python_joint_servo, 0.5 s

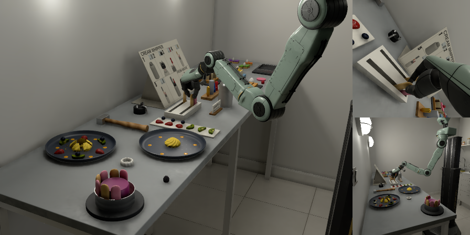R joints 33 19 98 -2 -69 -33, 614 -367 83, 1 -43 -90, 99 -14 8, 0, tips 19 45 149, 22 71 150, 8 53 90, -13 48 80. Torso joints 731. Base. Camera 35 1364 672, 33 -87 -36, -93 -37 3
arm.servo_j([0.581, 0.324, 1.707, -0.031, -1.202, -0.575])
arm.gripper.move(0.000)
arm.move_thumb(0.019, 0.045, 0.149)
arm.move_index(0.022, 0.071, 0.150)
arm.move_middle(0.008, 0.053, 0.090)
arm.move_ring(-0.013, 0.048, 0.080)
torso.move(0.731)
base.move(0.000, 0.000, 0.000)

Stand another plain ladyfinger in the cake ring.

arm.servo_j([0.578, 0.381, 1.816, -0.021, -1.366, -0.590])
arm.move_thumb(0.021, 0.052, 0.147)
arm.move_index(0.022, 0.064, 0.148)
arm.move_middle(0.008, 0.052, 0.084)
arm.move_ring(-0.013, 0.048, 0.074)
